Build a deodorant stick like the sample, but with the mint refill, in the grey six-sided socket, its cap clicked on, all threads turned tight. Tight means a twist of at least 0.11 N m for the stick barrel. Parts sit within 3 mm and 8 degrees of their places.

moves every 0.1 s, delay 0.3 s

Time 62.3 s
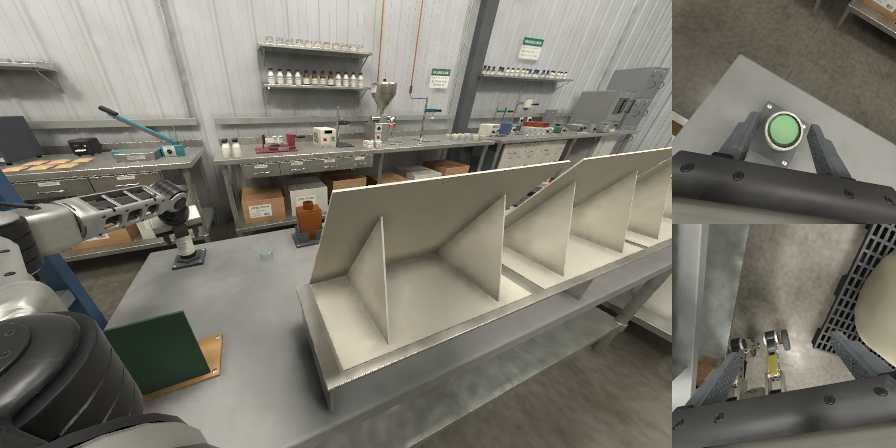C528 R608540258500600500580500440110e613506189 L380594398460582541572500570060e396540304

L500500498500469500500e537501531
L500500499500476500500
L500499500500487501500
hold
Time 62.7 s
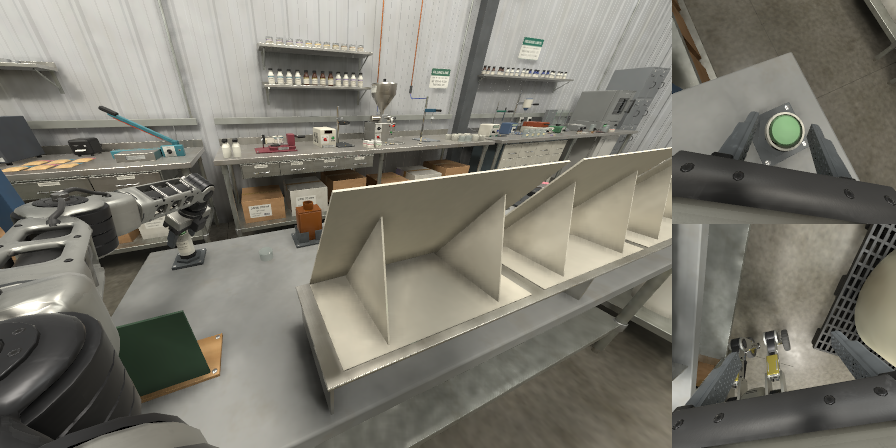C528 R608540258500600500580500440110e613506189 L379595397443581512520500598060e410541319

hold
hold
hold
L500500500500500500460
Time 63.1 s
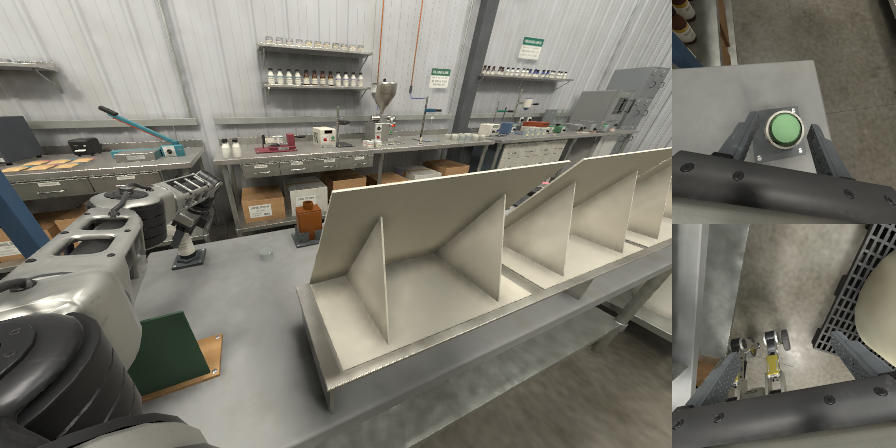C528 R608540258500600500580500440110e613506189 L379595397442581498498500600060e420542327

L500500500500500500460
L500500500500500500460
L500500500500500500490
L500500500500505500490
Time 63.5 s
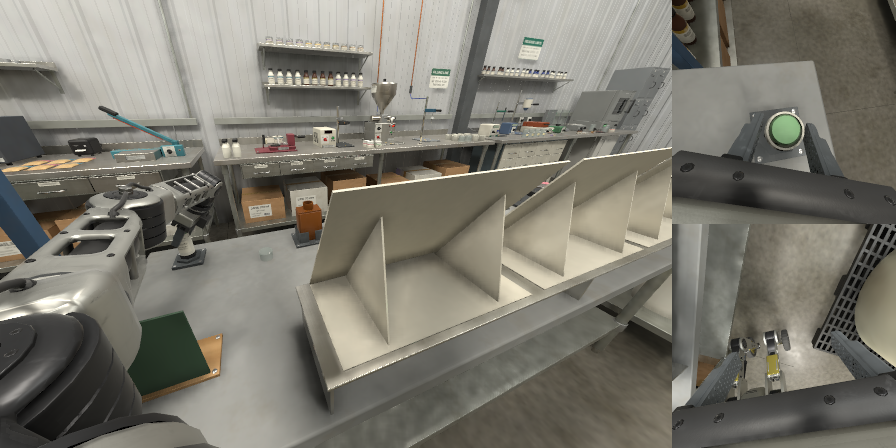C528 R608540258500600500580500440110e613506189 L379595397442581498498500600041e420542327

L500500501500512500490
L500500501500517500500
L500500501500518500500
L500500501500518499500
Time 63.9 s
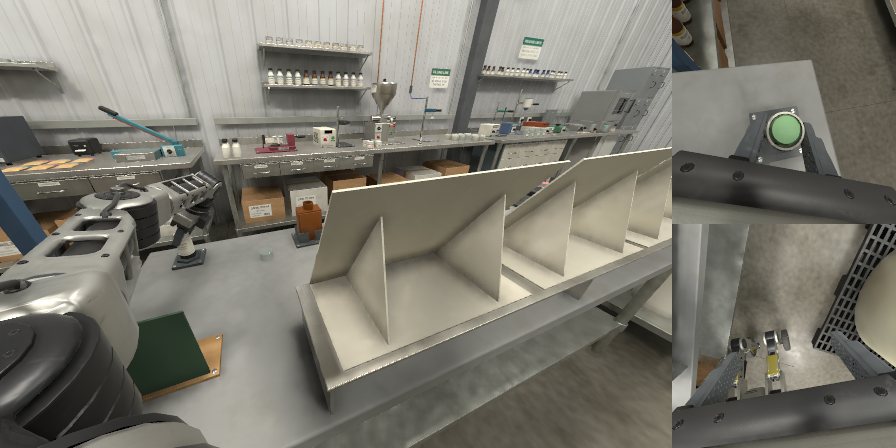C528 R608540258500600500580500440110e613506189 L379595397441581502503500600041e418541325

L500500501500519500500
L501500501500519500500
L501500501500518500500
L501500501500518500500
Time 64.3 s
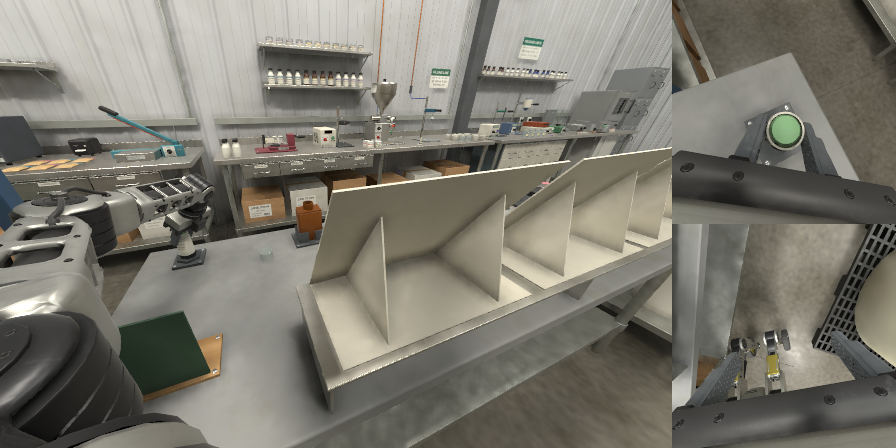C528 R608540258500600500580500440110e613506189 L379595397445581518531500595041e407540317

L501500501500518500500
L501500501500518500500
L501500501500519500500
L501500501500519500500
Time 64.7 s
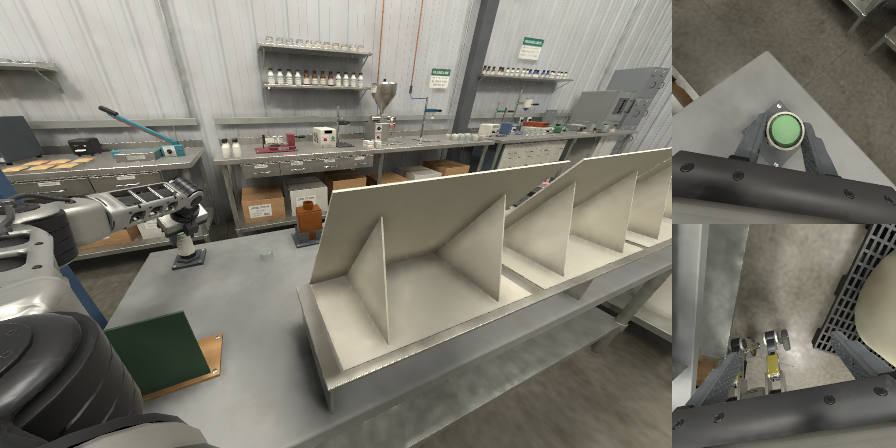C528 R608540258500600500580500440110e613506189 L380595398451581533556500583041e400540309

L501500501499518500500e493502488
L501500501499518500500
L501500501500518500500
L501500501500518500500
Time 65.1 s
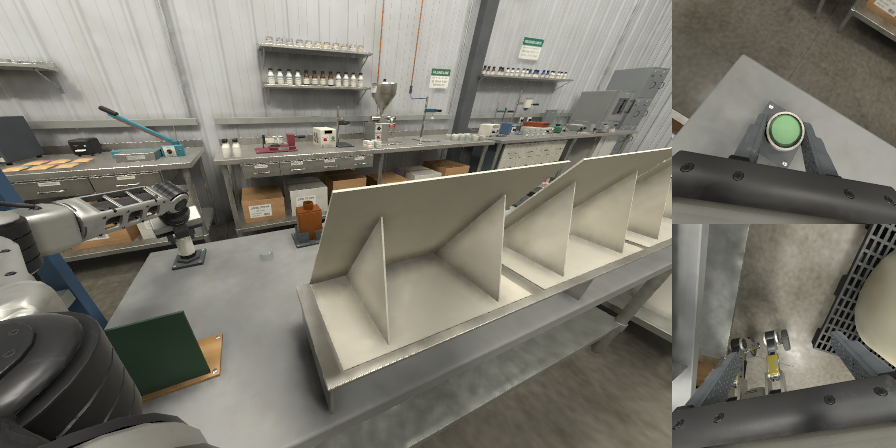C528 R608540258500600500580500440110e613506189 L380595398463581545577500563041e395539303

L501500501500518500500
L501500500500519500500
Re501500500 L502500500500519500500e497505494
L502500500500518500500
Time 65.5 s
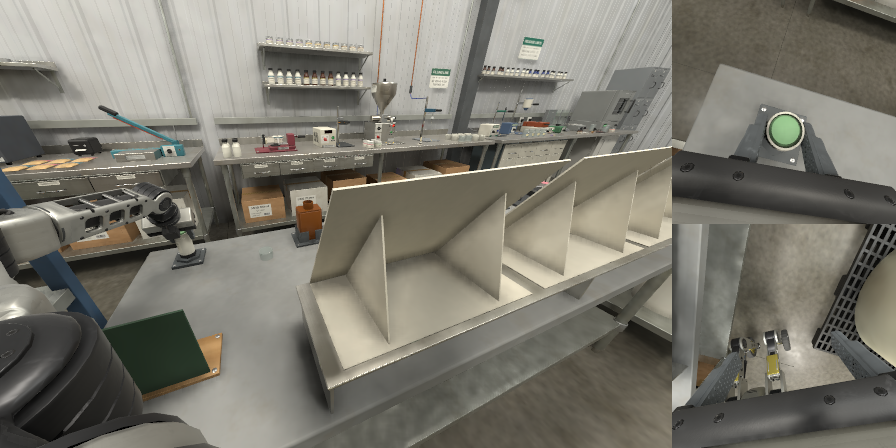C528 R608540258500600500580500440110e613506189 L380594399477581553592500540041e393539298

L502500500500518500500
L502500500500519500500
L501500500500519500500
L502500500500519501500
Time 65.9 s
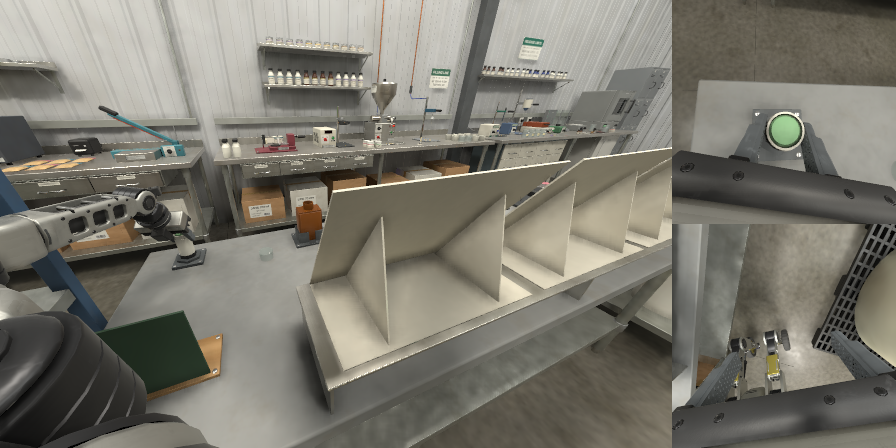C528 R608540258500600500580500440110e613506189 L381595399493581558599500512041e391541296

L502500500500518501500
L501500500500518500500
L501501500500519500500
L502501499500519500500
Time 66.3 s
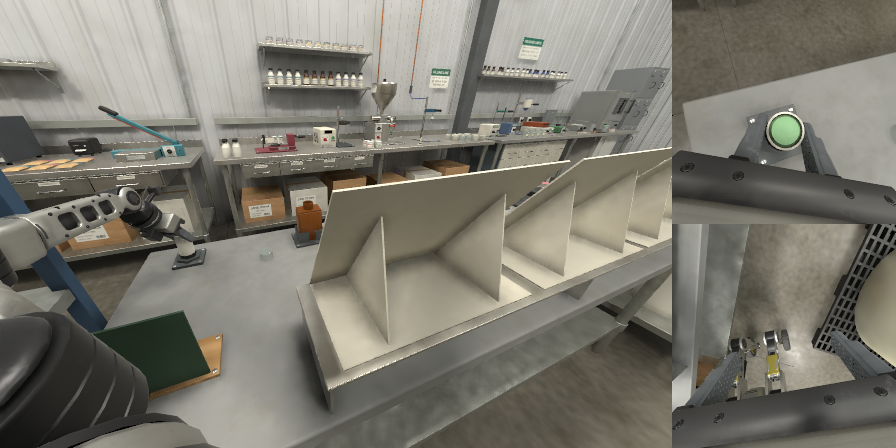C528 R608540258500600500580500440110e613506189 L382595399509581558599500484041e392542297

L502502499500518501500
L501501500500514501500
L500501500499507500500
hold
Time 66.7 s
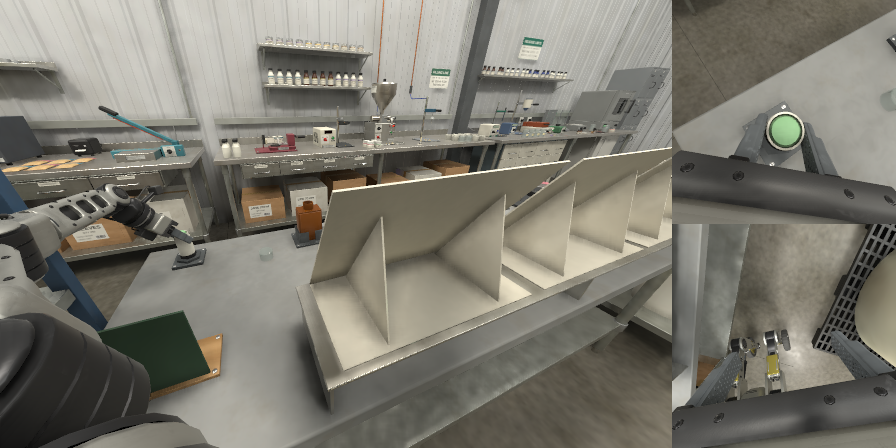C528 R608540258500600500580500440110e613506189 L382595399526581553590500457041e395543302

hold
hold
hold
L500500500500500500519
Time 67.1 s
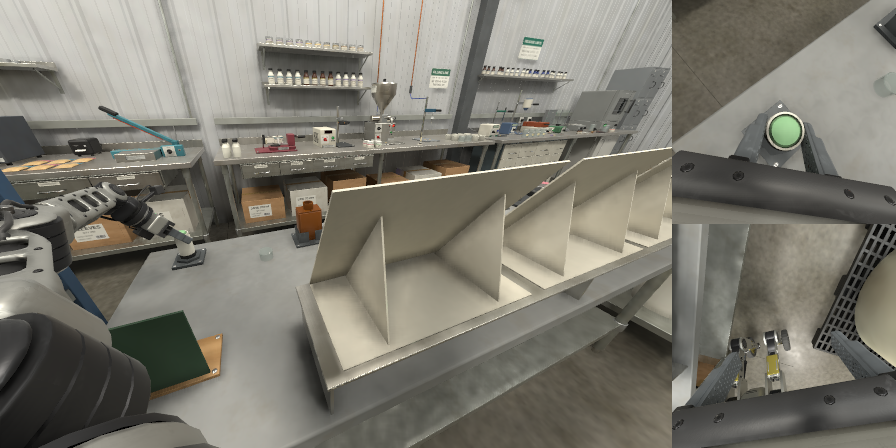C528 R608540258500600500580500440110e613506189 L382595399530581550586500448041e399541308

hold
hold
hold
L500500500500498500500
L500501500500491500500
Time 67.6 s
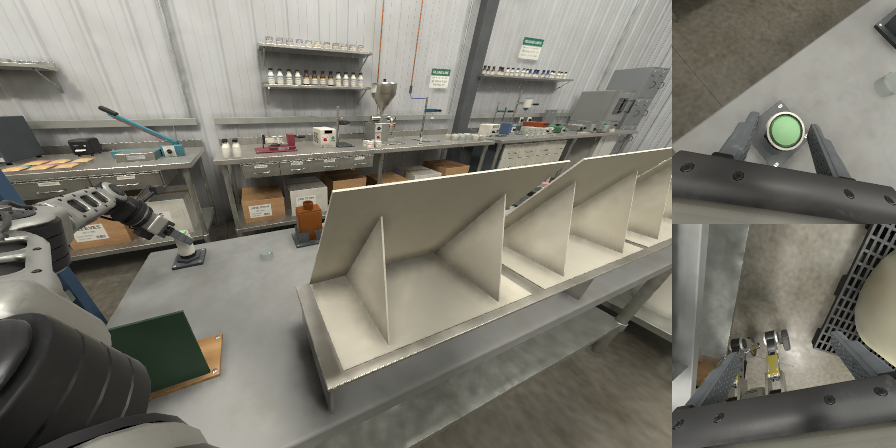C528 R608540258500600500580500440110e613506189 L382595399530581550586500448060e399541308

L499501500500481500500
L498500500500473500500
L497499501500468500500
L498498501500465500500e493499486
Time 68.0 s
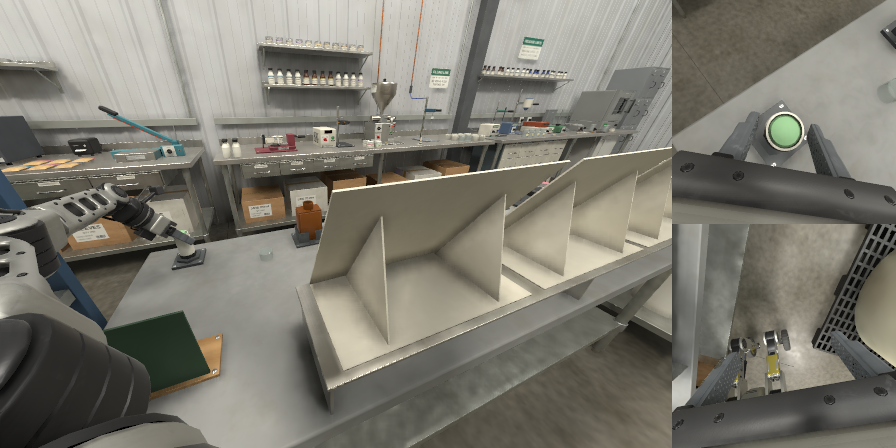C528 R608540258500600500580500440110e613506189 L382595399525581552590500457060e397542305

L498499501500465500500
L497500500501464500500
L497501499500462500500
L498500499500461499500
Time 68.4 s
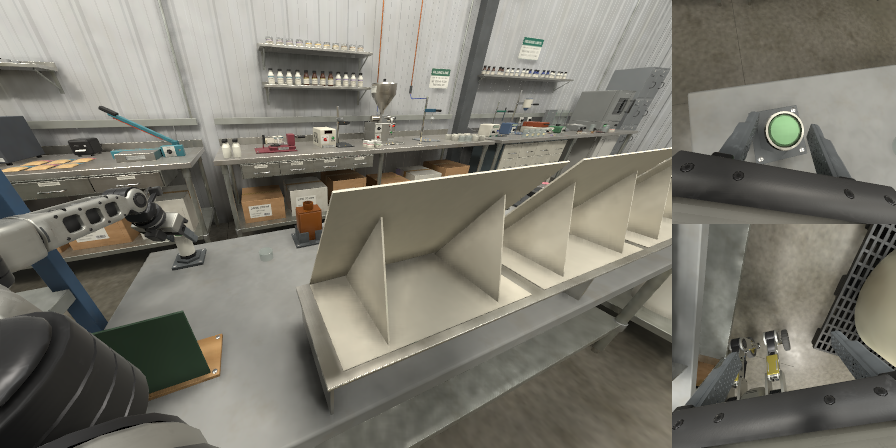C528 R608540258500600500580500440110e613506189 L381595399497581558600500504060e391543296

L497500499500460499500
L497500498500459500500
L498500498500459500500
L499500498500460500500
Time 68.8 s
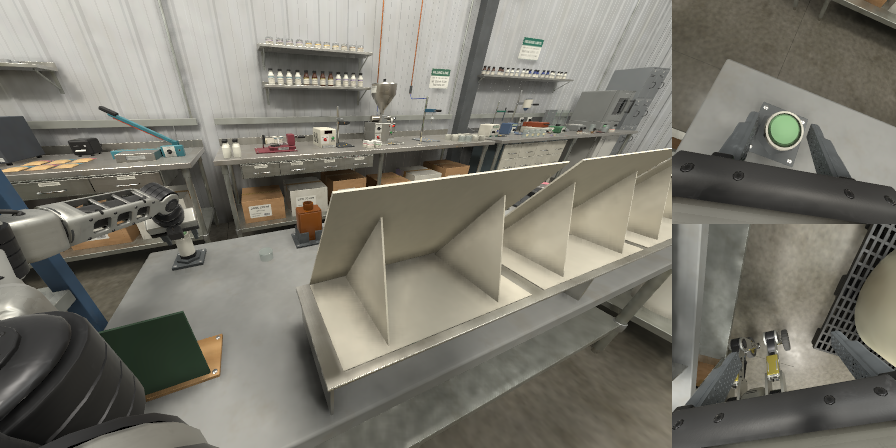C528 R608541258500600500580500440110e613506189 L380595398467582547582500558060e393540300

L499500498500461500500
L499500497500466500500
L500500498500473501500
L500500499500482501500
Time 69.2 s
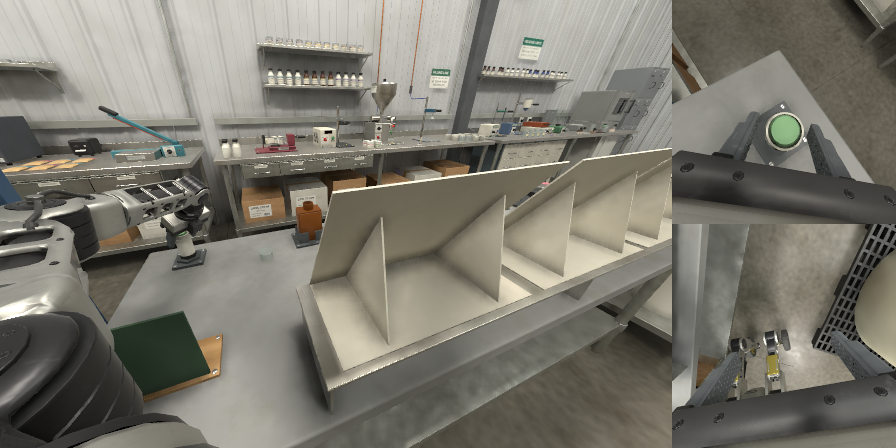C528 R608540258500600500580500440110e613506189 L379595398445581519533500594060e404540314

L500500499500492500500
hold
hold
hold
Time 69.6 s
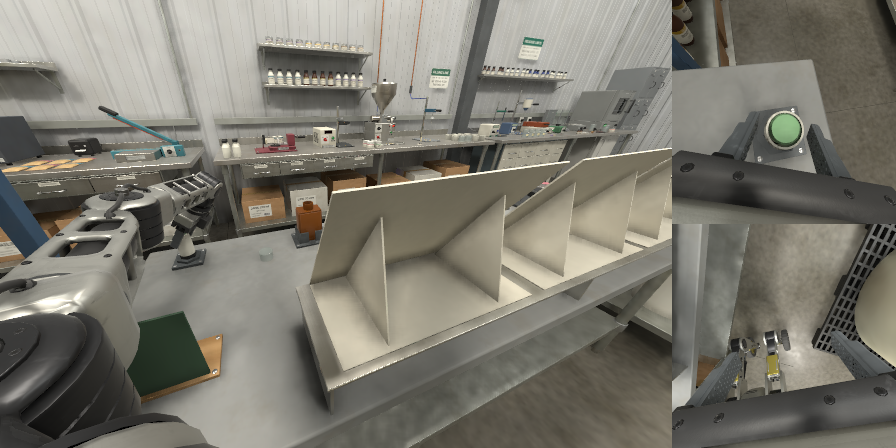C528 R608541258500600500580500440110e613506189 L379595397442581499498500600060e419542326

L500500501500500500460
L500500500500500500460
L500500500500500500460
L500500500500500500490
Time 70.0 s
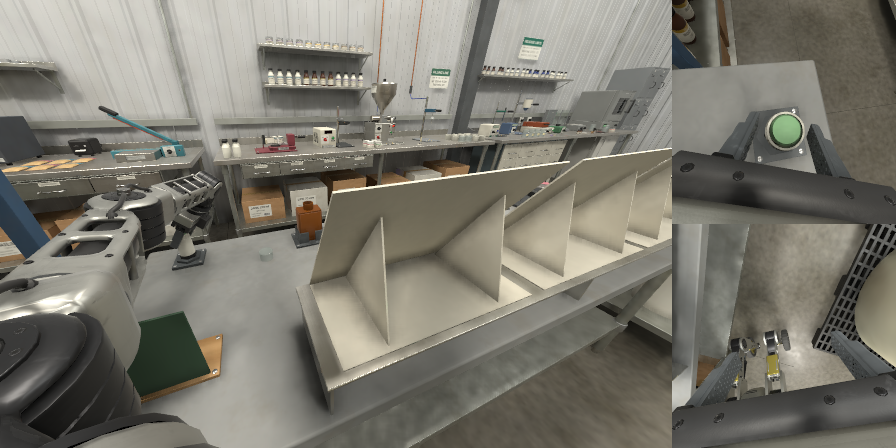C528 R608540258500600500580500440110e613506189 L379595397442581499498500600060e420542326

L500500500500505500490
L500500501500512500490
L500500501500517500500
L500500501500519500500
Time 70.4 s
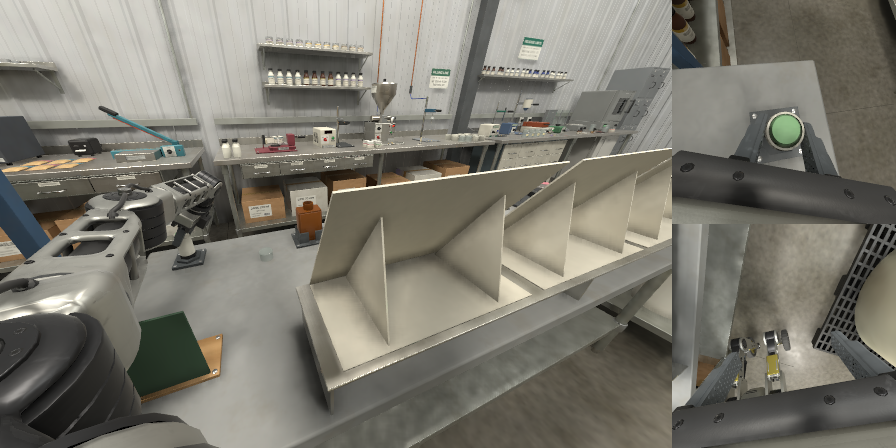C528 R608540258500600500580500440110e613506189 L379595397442581499499500600040e420542326

L500500501500519500500
L500500501500518500500
L501500501500518500500
L501500501500518500500
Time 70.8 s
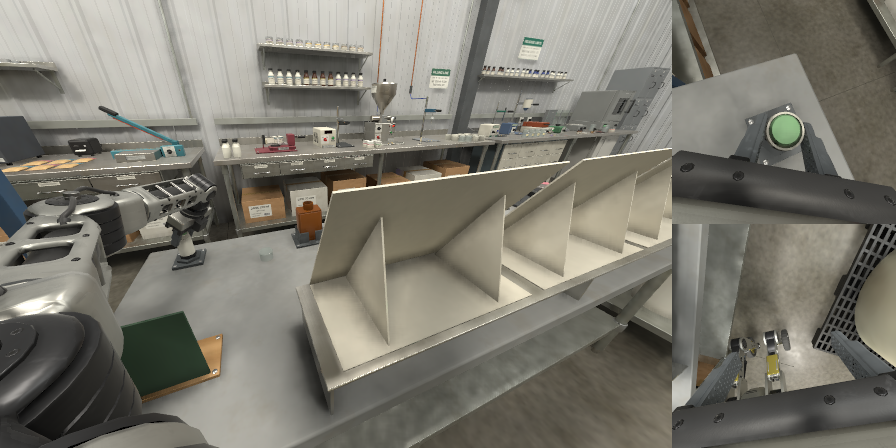C528 R608540258500600500580500440110e613506189 L379595397443581514524500597040e409541319

L501500501500518500500
L501501501499518500500
L501501501499518500500
L501500501500519500500e489502485
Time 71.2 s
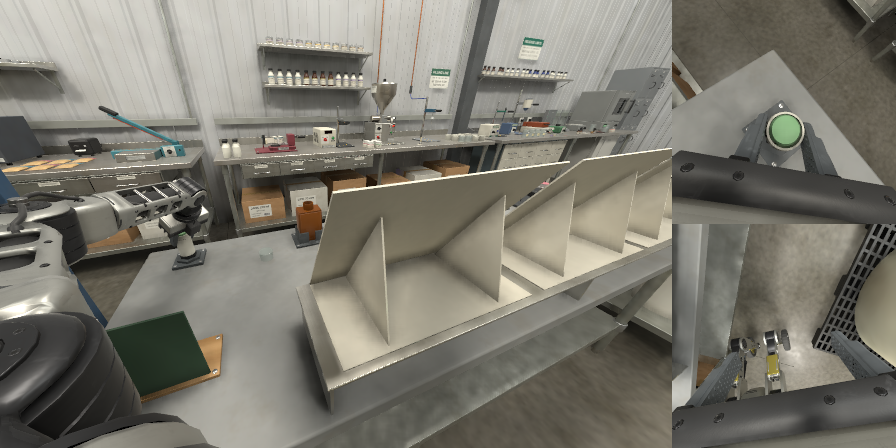C528 R608540258500600500580500440110e613506189 L380595398450581530550500586040e402540311

L501500501500519500500
L501500501500518500500
L501501501500518500500
Re501500500 L501501501500518500500e493503489
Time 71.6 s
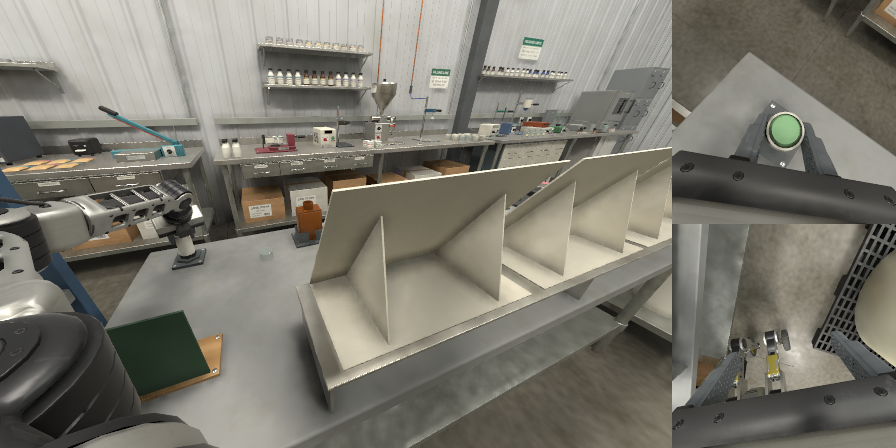C528 R608540258500600500580500440110e613506189 L380594398460581543573500569040e396539305

Re499496499 L501500501500518500500
L501500501500519500500
L501500501500519500500
L501500500500518500500
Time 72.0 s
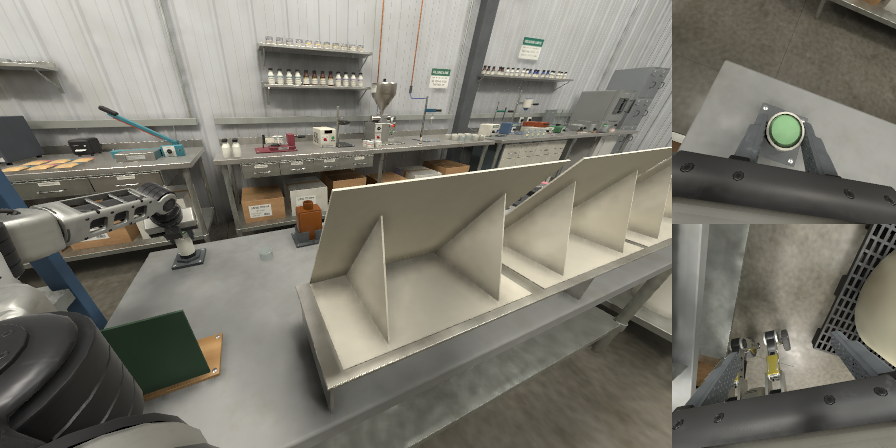C528 R608540258500600500580500440110e613506189 L380595399473581552589500546040e393540299

L501500500500518501500
L501500500500518501500
L501501500500519500500
L501501500500519500500
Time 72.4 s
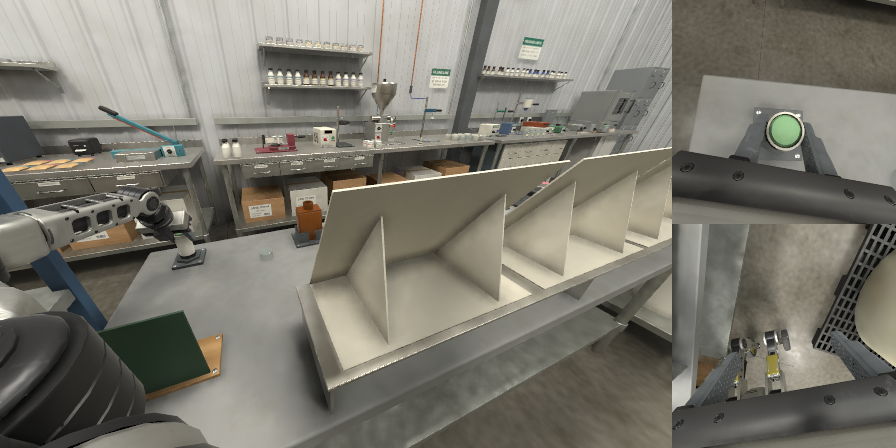C528 R608540258500600500580500440110e613505189 L381595399489581557598500519040e391541296

L502501500500518501500
L502501500500518501500
L501501500500519500500
L501501500500519500500
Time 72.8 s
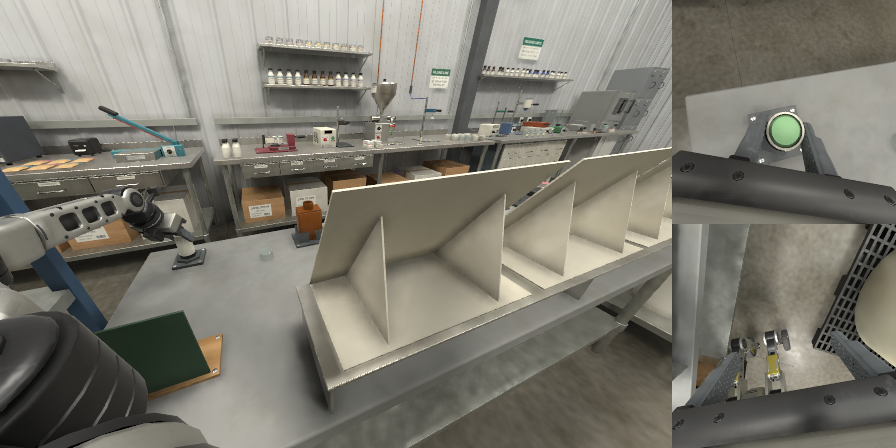C528 R608540258500600500580500440110e613505189 L381595399506581558600499491040e392542296

L501502500500519501500
L502502499500518501500
L501501500500514501500
hold
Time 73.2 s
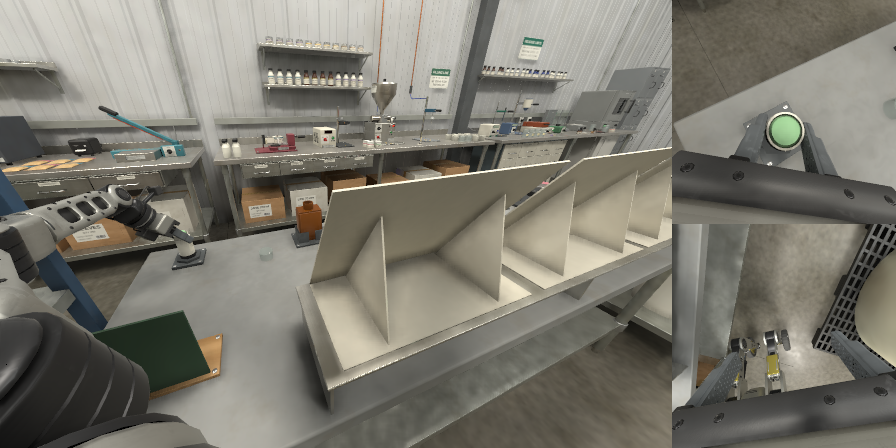C528 R608540258500600500580500440110e613505189 L382595399522581554593499463040e394543301

hold
L500501500500500500500
hold
hold
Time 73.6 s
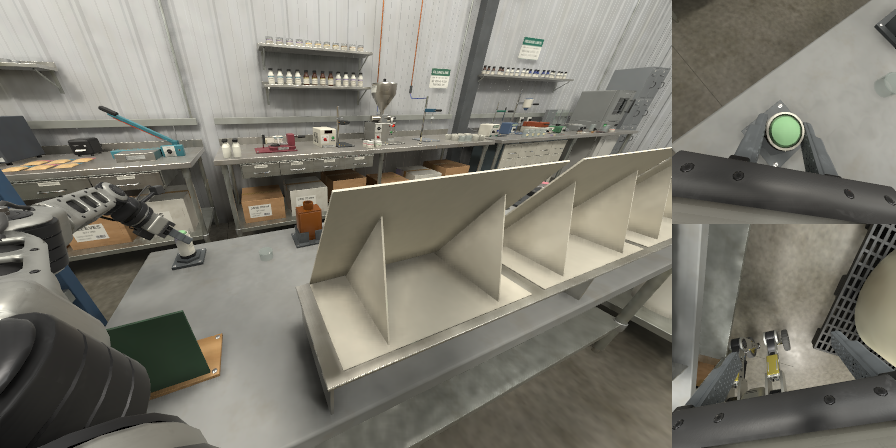C528 R608540258500600500580500440110e613505189 L382595399530581550586500449040e398542307

L500501500500500500520
L500500500
hold
hold
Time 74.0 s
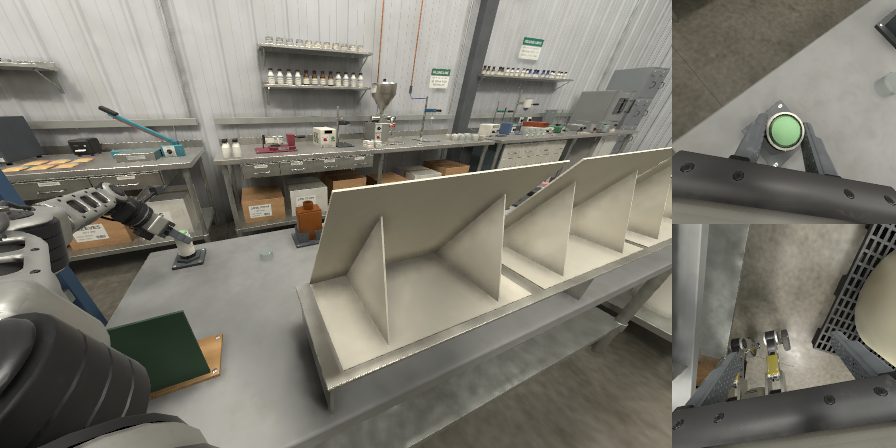C528 R608540258500600500580500440110e613505189 L382595399530581550586500449040e399541307

L500500500500495500500
L499501501500486500500
L498501500500477500500
L498499500500470500500e485504477
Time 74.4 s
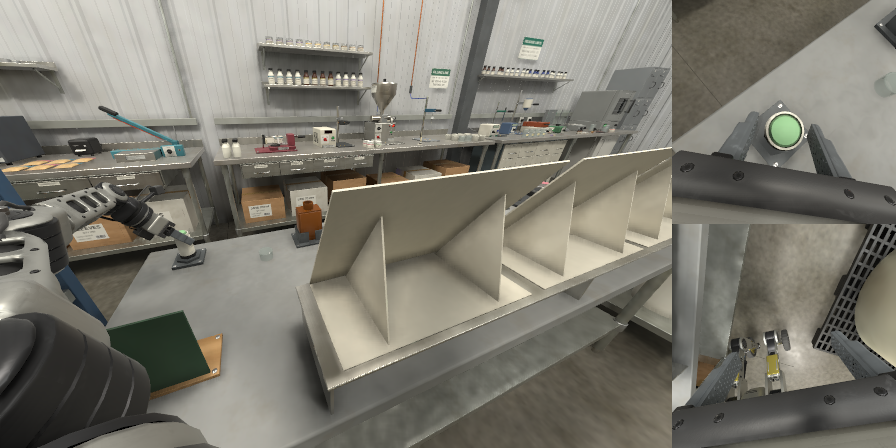C528 R608540258500600500580500440110e613505189 L382595398529581550586500449060e398542307

L498498501500466500500
L498499501501465500500
L497500500500465500500
L497500500500463499500
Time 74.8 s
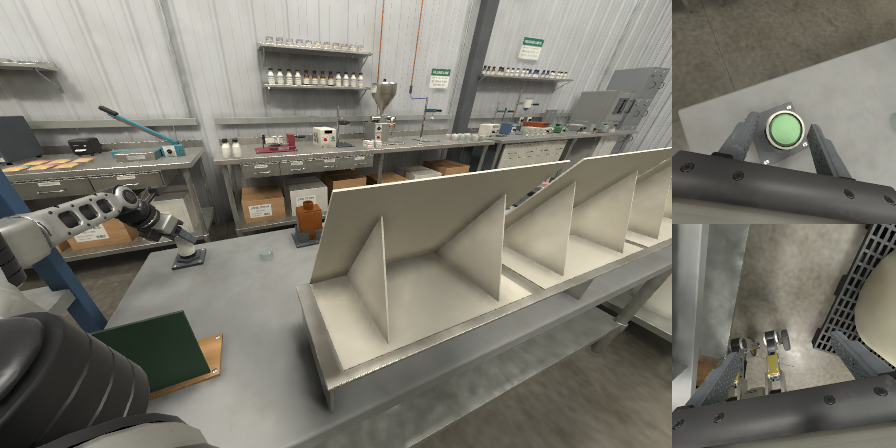C528 R608540258500600500580500440110e613505189 L382595399509582557599500485060e393543298

L498500500500461499500
L497500499500460500500
L497500498500459500500
L497501498500459500500
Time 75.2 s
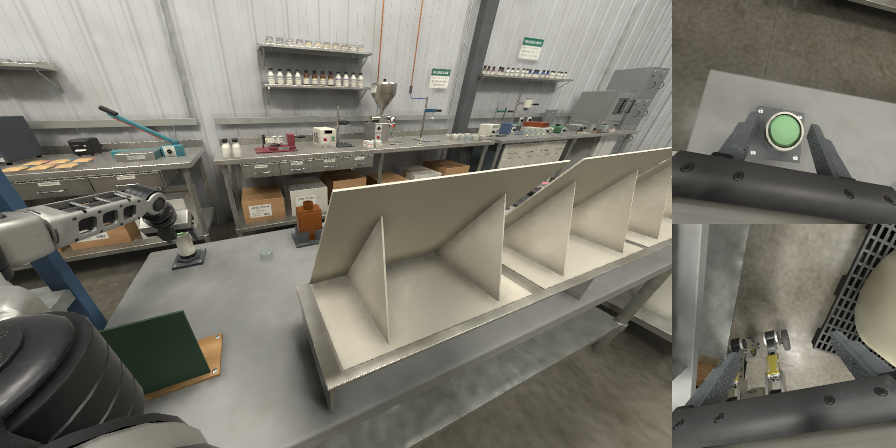C528 R608540258500600500580500440110e613505189 L381595399478581554592500538060e392540297

L498500498500460500500
L499500497500461500500
L500500497500463500500e536501535
L500500498500470500500
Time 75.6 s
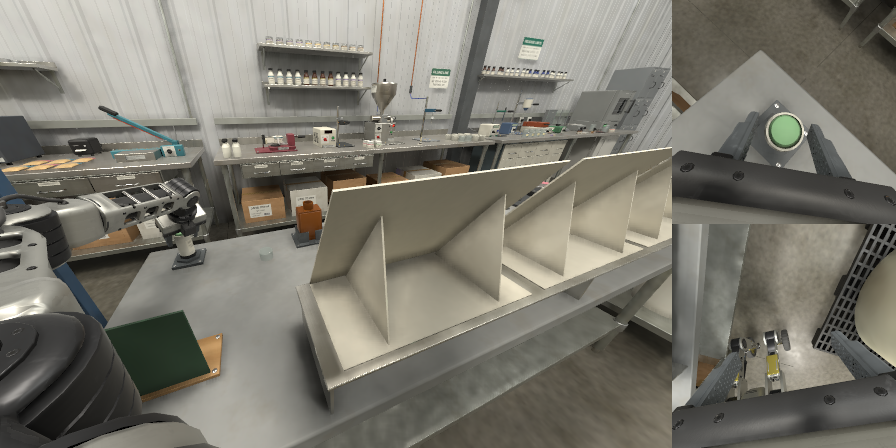C528 R608540258500600500580500440110e613505189 L379595398451581531553500584060e399540308

L500499499501477501500
L500500499500487501500
L500500500500496500500
hold
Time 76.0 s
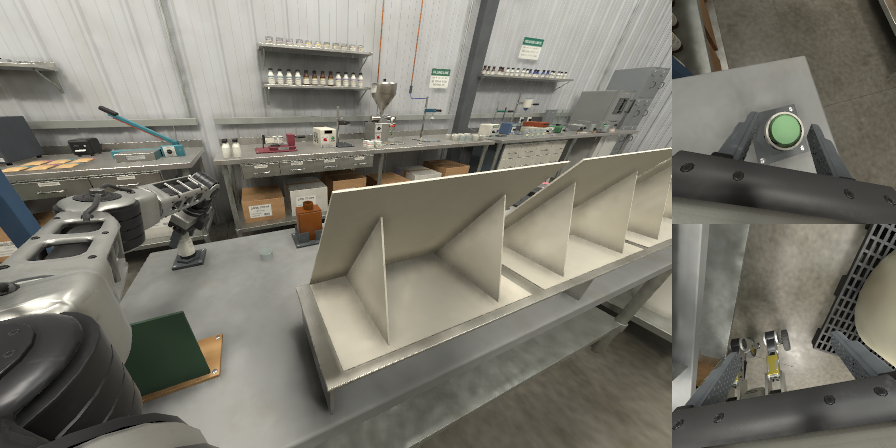C528 R608540258500600500580500440110e613505189 L379595397442581503506500600060e414541323

hold
hold
L500500500500500500474
hold
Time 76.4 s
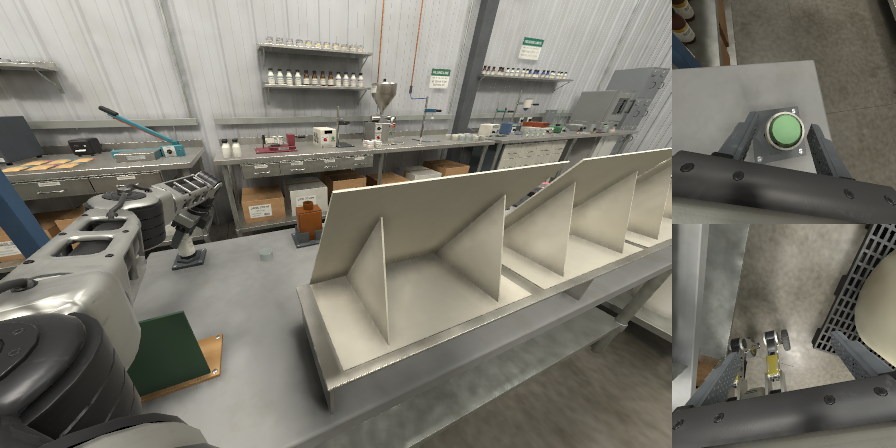C528 R608540258500600500580500440110e613506189 L379595397442581499498500600060e420542326

hold
hold
L500500500500502500500
L500500501500508500500
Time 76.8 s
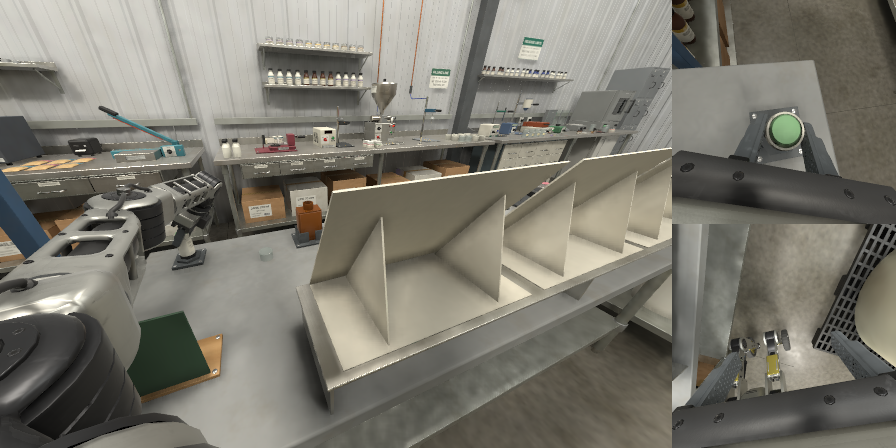C528 R608540258500600500580500440110e613506189 L379595397442581499498500600041e420542326

L500500501500515500500
L500500501500519500500
L500500501500519500500
L500500501500519500500
L500500501500519500500
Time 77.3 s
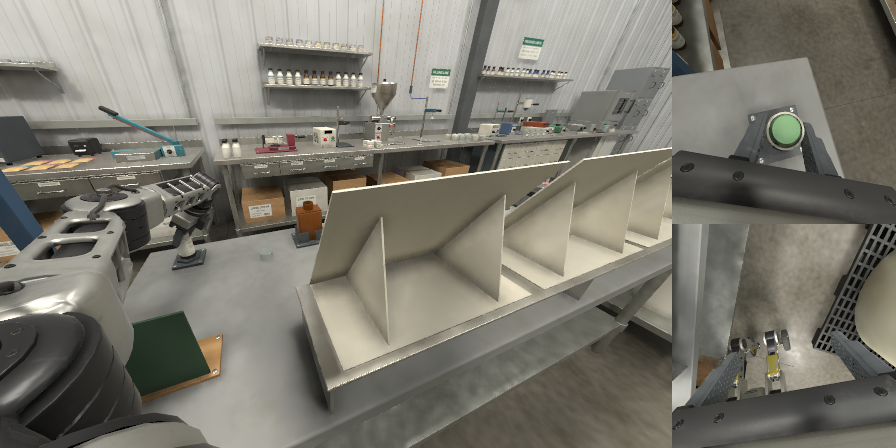C528 R608540258500600500580500440110e613506189 L379595397442581506510500599041e414541322

L501500501500519500500
L501500501499519500500
L501500501499519500500
L501500501500519500500
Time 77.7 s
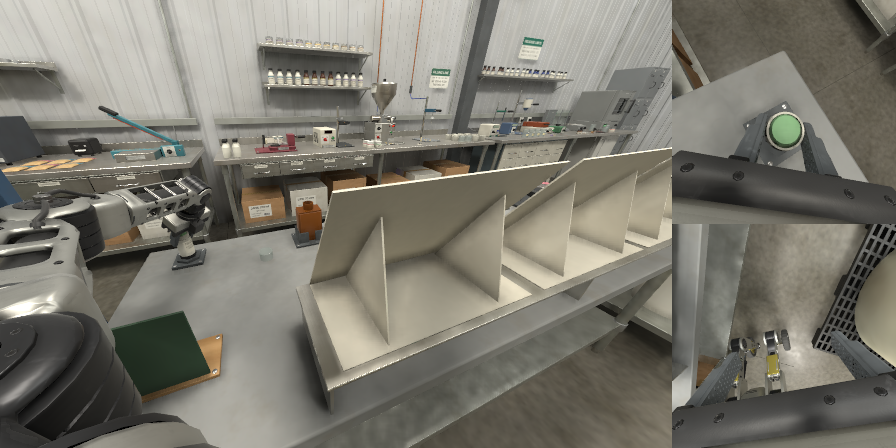C528 R608540258500600500580500440110e613506189 L379595398446581523539500592041e404540314

L501500501500519500500
L501500501500519500500e490503486
L501500501500519500500
L501500501500519500500
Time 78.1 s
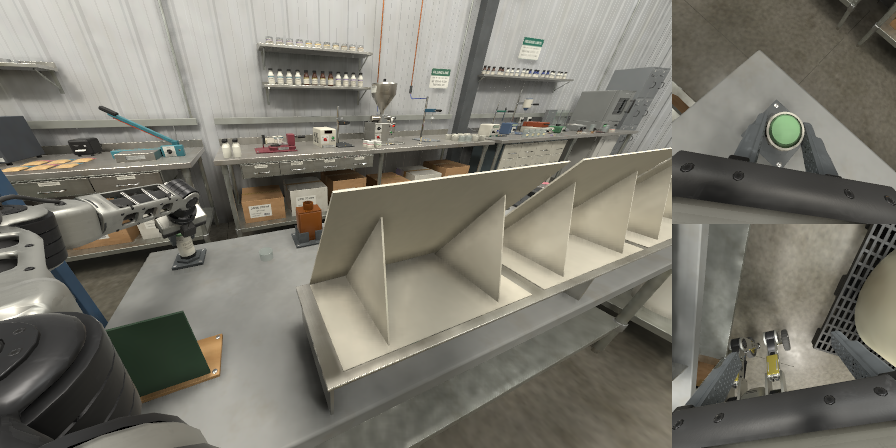C528 R608540258500600500580500440110e613506189 L380595398455581537564500577041e398540306

L501500501500518500500
L501500501500518500500
Re501500500 L501500501500519501500e495504491
L501500500500519500500
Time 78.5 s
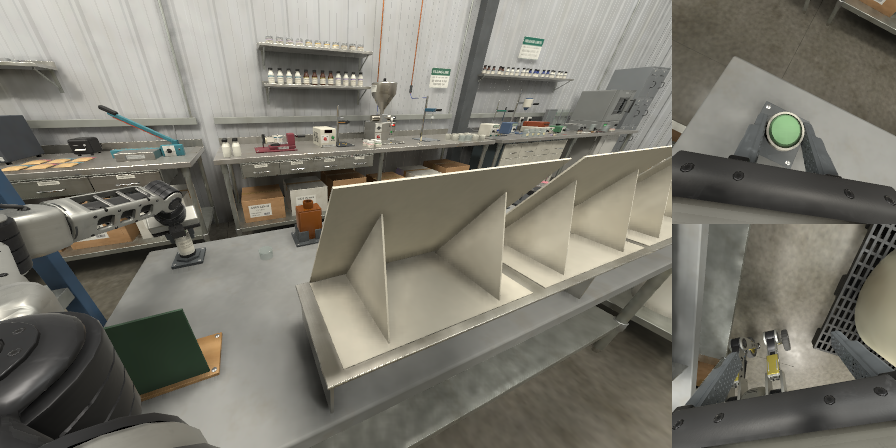C528 R608539258500600500580500440110e612505189 L380594398468581549583500555041e394539300

L501500500500519500500
L502500500500519501500
L502501500500519501500
L501501500500519500500
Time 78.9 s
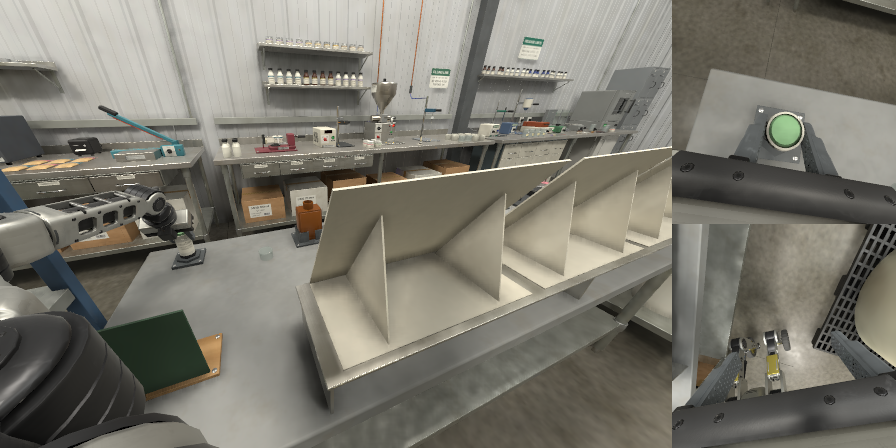C528 R608540258500600500580500440110e613506189 L381595399483581556596500529041e392541297

L501501500500519500500
L502501500500520501500
L502501500500520501500
L501501500499519501500
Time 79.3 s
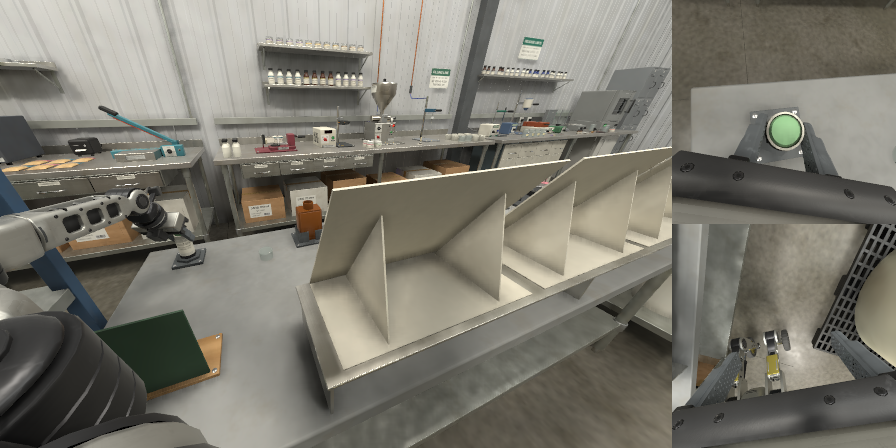C528 R608540258500600500580500440110e613506189 L381595399500581559600500501041e391542296

L501501500499519500500
L501502499500520500500
L502502499500519501500
L501502498500518501504
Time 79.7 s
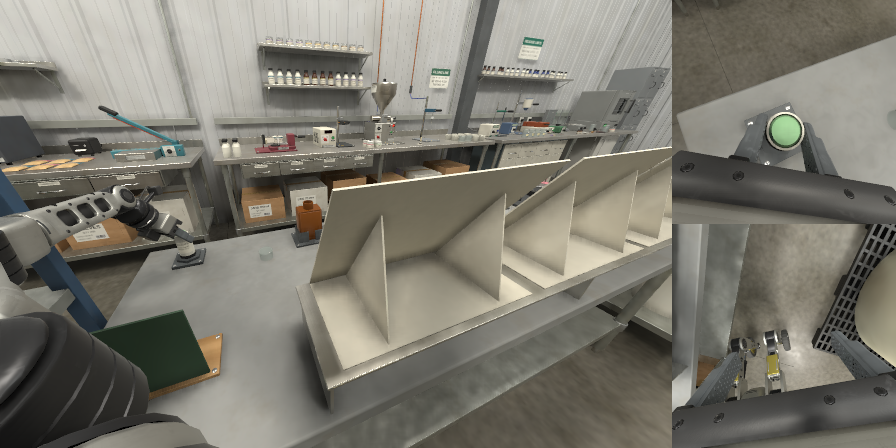C528 R608540258500600500580500440110e613506189 L382595399516581556596500472041e393542299

L501501500500513501500
L501501500500507501500
hold
hold
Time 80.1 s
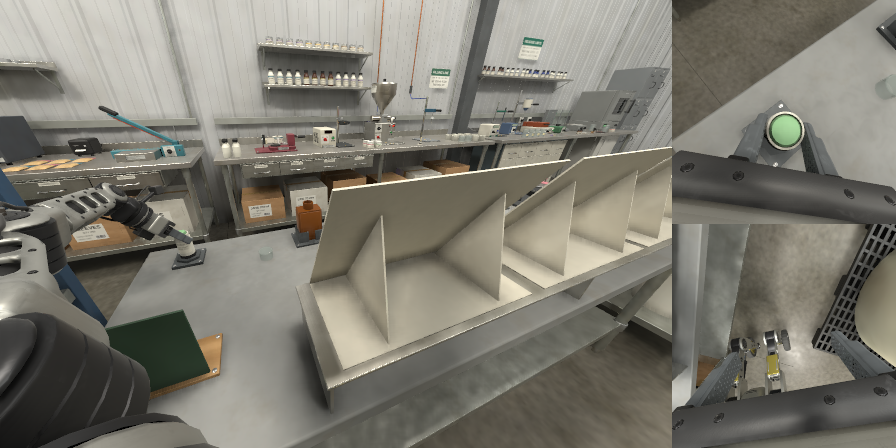C528 R608540258500600500580500440110e613506189 L382595399531581550585499448041e399541309

hold
hold
L500501500500502501525
L500500500
L500500499
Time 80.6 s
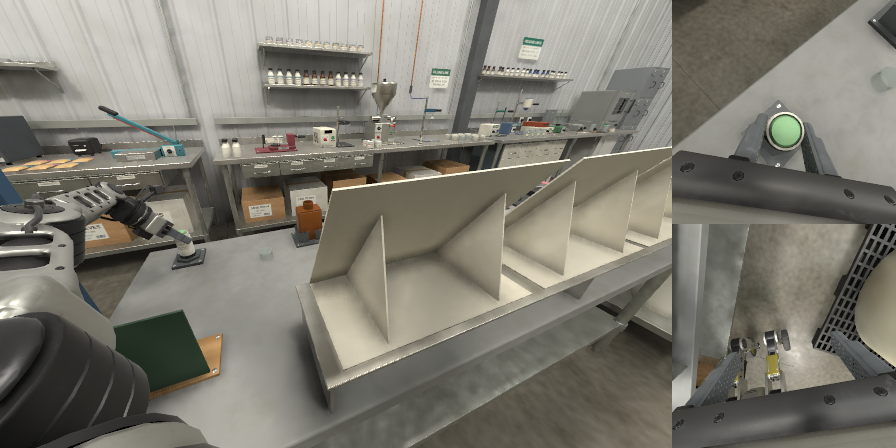C528 R608540258500600500580500440110e613506189 L382595399533581548583499444041e402541311

hold
L500498499
L500490500
L502480500499499500500
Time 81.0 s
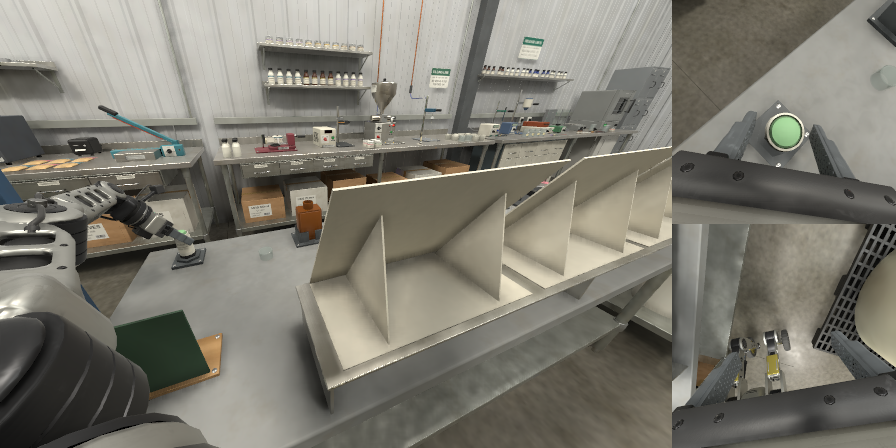C528 R608540258500600500580500440110e613506189 L382595399533581548582500443066e402541312

L506474500497496500500
L508470500496493500500
L515475501495490501500
L530489501494488501500e489502486
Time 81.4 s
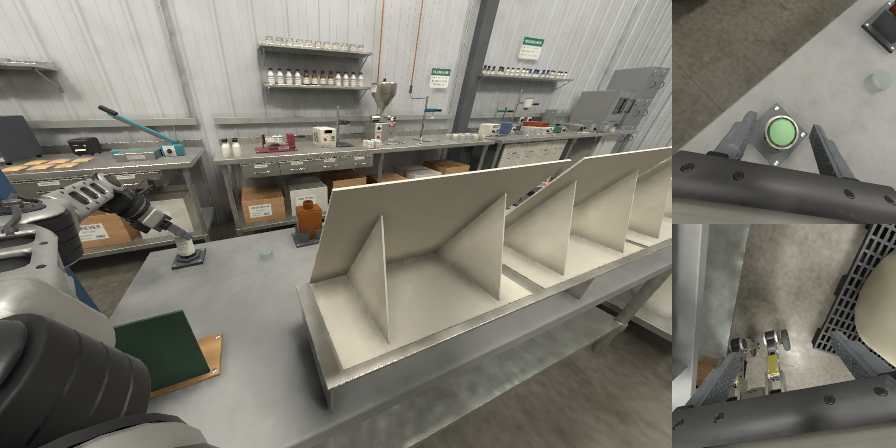C528 R608540258500600500580500440110e613506189 L383589398533582547583499444066e401540310

L542502502494487501500e491501488
L546512502494486501500
L548518502494485501500
L548520502494485501500
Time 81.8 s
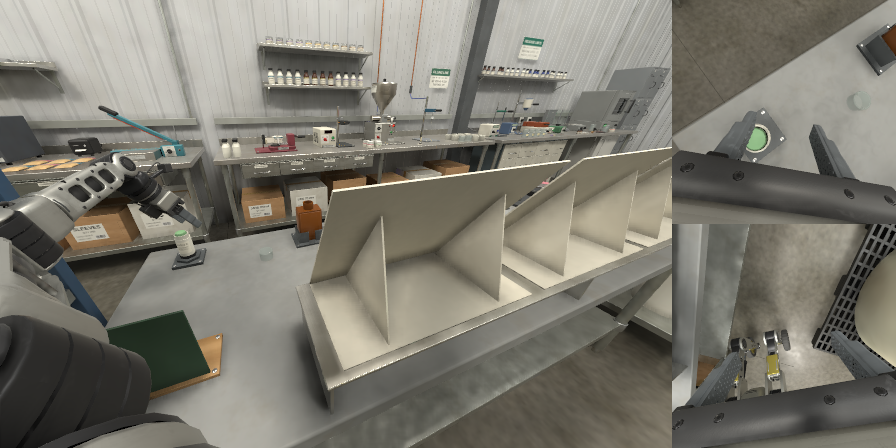C528 R608540258500600500580500440110e613506189 L393581399524586545591497458066e397541305

L547520502494485501500
L547519502495485501500
L547519502496485502500
L546518502496485502500
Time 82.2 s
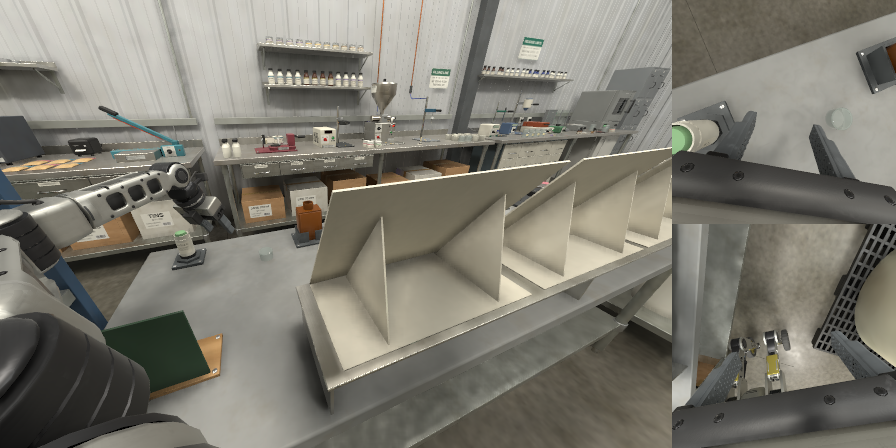C528 R608540258500600500580500440110e613506189 L414589400512590542598496479066e397541305

L543517501497486502500
L533513501498489501500
L522509501499492501500
L510504500499496500500
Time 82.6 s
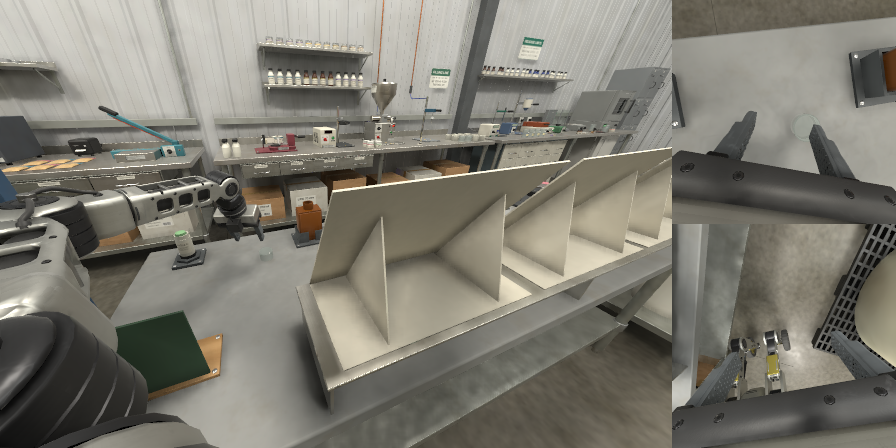C528 R608540258500600500580500440110e613506189 L434597401500593537600499502066e404539313

hold
hold
hold
L500506500
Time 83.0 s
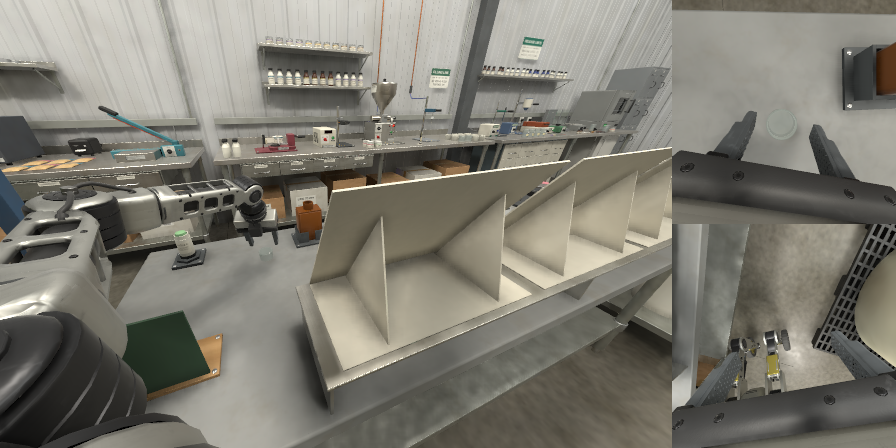C528 R608540258500600500580500440110e613506189 L442600401496593535599500512066e410539319

L500512500
L500519500
L500522500
L500519500
